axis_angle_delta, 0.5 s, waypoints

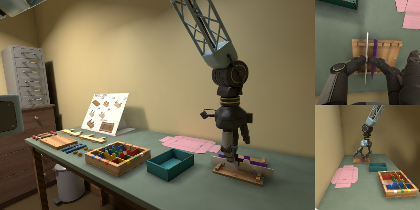R 654 -430 863, 10 -1 -100, 99 -7 10, 7, tips 0 -16 175, 30 119 162, 0 14 178, -30 116 165. Base. Camera 47 -538 1122, 82 56 -13, 55 -83 -5

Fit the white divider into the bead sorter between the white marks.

position: 0.0 0.0 -0.1; gripper: 0.0; thumb: 0.0 0.3 0.0; index: 0.0 0.5 -0.5; middle: 0.0 -0.6 0.0; ring: 0.0 0.9 -0.7
base: 0.0 0.0 0.0
